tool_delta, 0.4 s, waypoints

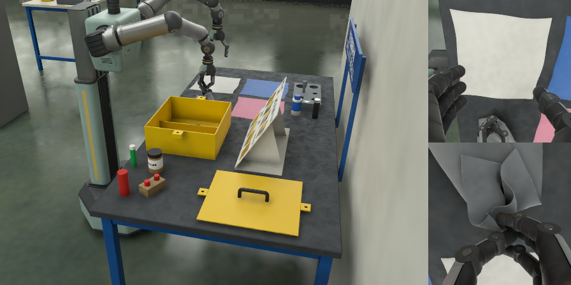R -29 862 2138, -1 100 -1, -97 -1 25, 0, tips 0 13 138, 23 5 141, 0 24 148, -23 5 141. L 24 727 2356, 0 100 0, 97 0 -26, 90, tips 0 55 145, 23 -53 147, 0 -53 147, -23 -53 146. Base. Camera 912, 0 49 87, 100 -1 0

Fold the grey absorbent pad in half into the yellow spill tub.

R495499506500500500500t500511490i500500500m500477492r500500500 L504500502500500500501t500500500i500500500m500499500r500500500
